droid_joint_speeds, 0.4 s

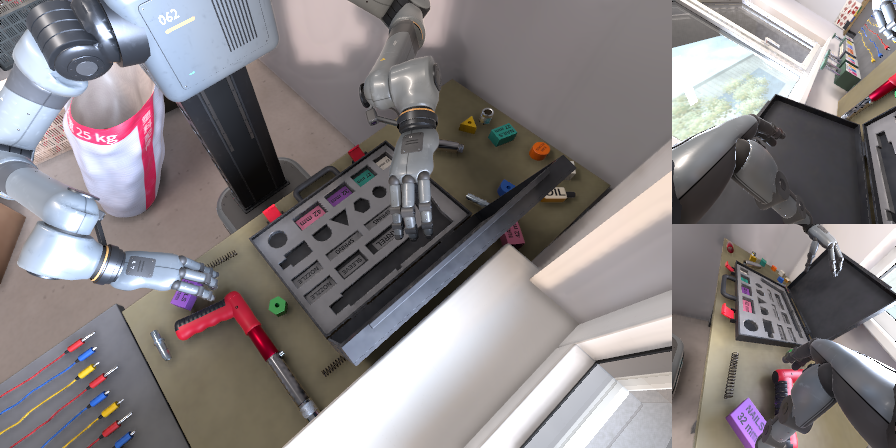R joints -23 56 18 133 81 -72 -31, 401 -333 103, 0 -1 -100, 63 78 0, 96, tips 17 -13 122, 29 106 123, 6 107 125, -18 107 121. L joints 32 49 -38 118 36 -36 3, 626 56 218, 57 -21 -79, -41 76 -50, 96, tips 17 13 122, 29 -106 123, 6 -107 125, -18 -107 121. Torso joints 606. Base. Camera 793 -200 758, -39 24 -89, 63 77 -7

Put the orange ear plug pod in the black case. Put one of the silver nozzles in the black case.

[0.00, 0.00, 0.00, 0.00, 0.00, 0.00, 0.00, 0.00, 0.000, 0.000, 0.000, 0.000, 0.000, 0.000, 0.000, 0.000, 0.000, 0.000, 0.000, 0.000, -0.41, 0.15, 0.24, 0.35, 0.53, -0.80, 0.00, 0.00, 0.000, 0.000, 0.000, 0.000, 0.000, 0.000, 0.000, 0.000, 0.000, 0.000, 0.000, 0.000, -0.001, 0.000, 0.000, 0.000]
